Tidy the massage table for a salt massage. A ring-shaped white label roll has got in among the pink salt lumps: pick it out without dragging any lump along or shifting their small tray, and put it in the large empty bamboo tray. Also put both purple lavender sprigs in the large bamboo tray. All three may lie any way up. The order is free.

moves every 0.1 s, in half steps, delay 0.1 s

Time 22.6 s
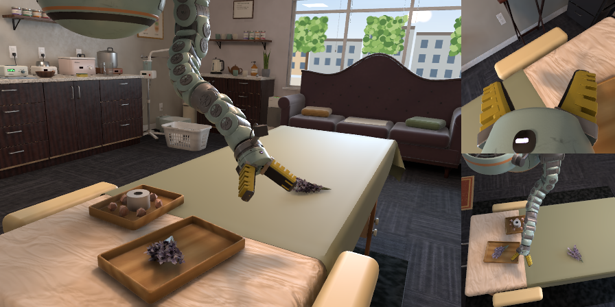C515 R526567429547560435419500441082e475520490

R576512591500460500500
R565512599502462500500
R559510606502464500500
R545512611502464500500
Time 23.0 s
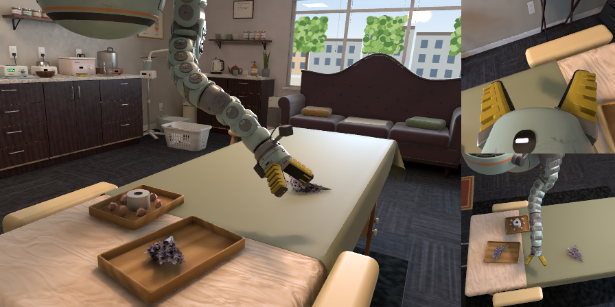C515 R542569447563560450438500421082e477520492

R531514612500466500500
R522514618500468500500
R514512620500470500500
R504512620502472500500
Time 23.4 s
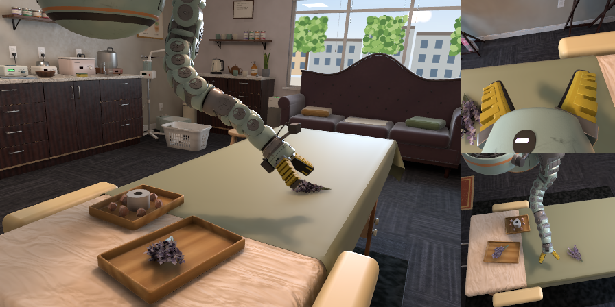C515 R550572470572560466458500409082e476524498

R494514618502474500500
R490512619502476500500
R483512618500476502500e474514542
R479510619500476502500
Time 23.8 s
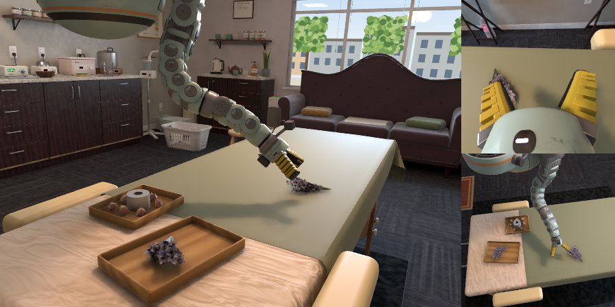C515 R549574494577560480475500403082e471528508

R478510611500480500500
R479510594502484500500
R482508573502486500500
R489504545500490500500
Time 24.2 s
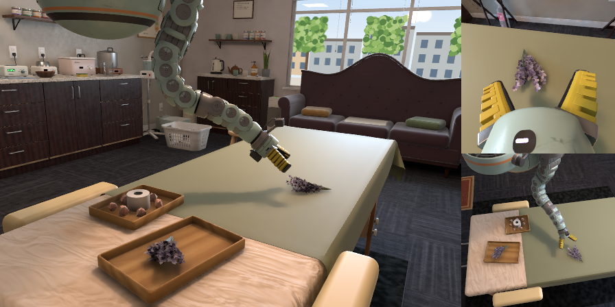C515 R545576516579561491489500401082e465530518

R495500527500494500500
R498500513
hold
hold
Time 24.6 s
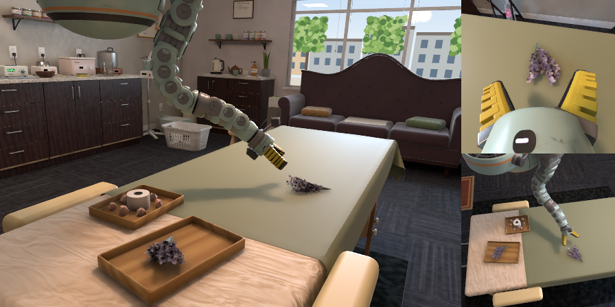C515 R543576523579561495494500400082e463531522

R500500500
hold
hold
R512512500
R526526499
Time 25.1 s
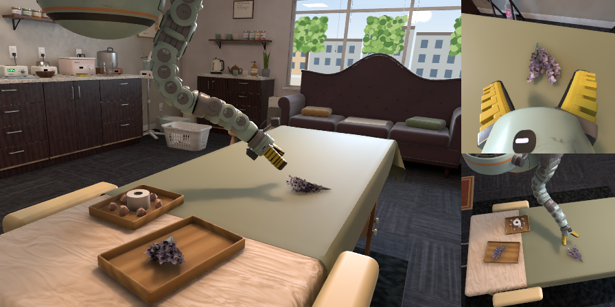C515 R543577523579561495494500400082e463531522

R542540497
R546550497500498500500
R544548497
R534542497
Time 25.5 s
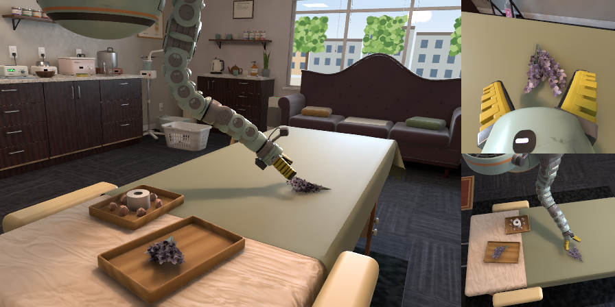C515 R552586523580560496494500400082e473534524

R520534498
R512524500500500500492
R504520501
R505512503
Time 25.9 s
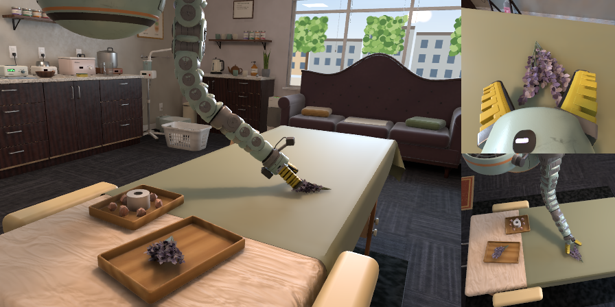C515 R556592522580560495494500400082e481536527

hold
hold
hold
R500500500500500500460
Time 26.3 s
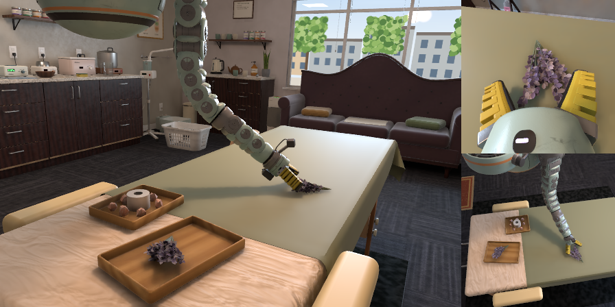C515 R556593522580560495494500400078e483536528

R500500500500500500460
R500500500500500500460
R500500500500500500460
R500500500500500500490
